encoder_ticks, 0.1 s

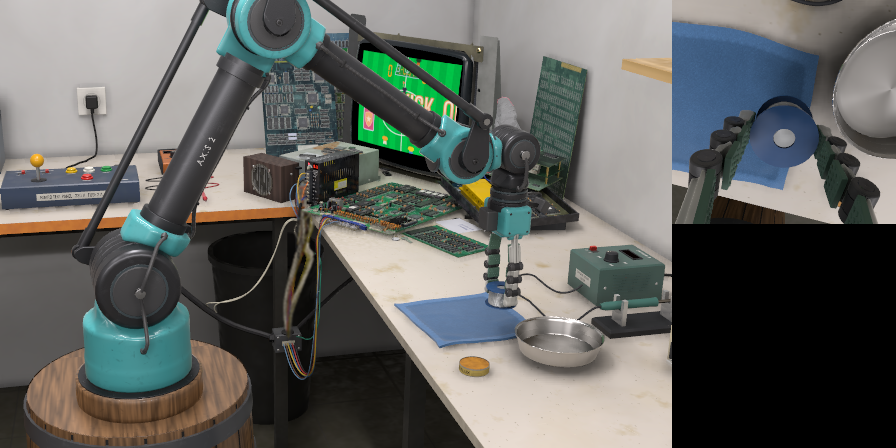R joints -4 29 125 0 90 -1, 848 10 86, -1 0 -100, 10 -99 -1, 55. Camera 178 -1455 715, 23 92 -31, 97 -24 1
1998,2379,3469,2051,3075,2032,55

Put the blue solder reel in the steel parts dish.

2040,2404,3452,2048,3073,1991,46
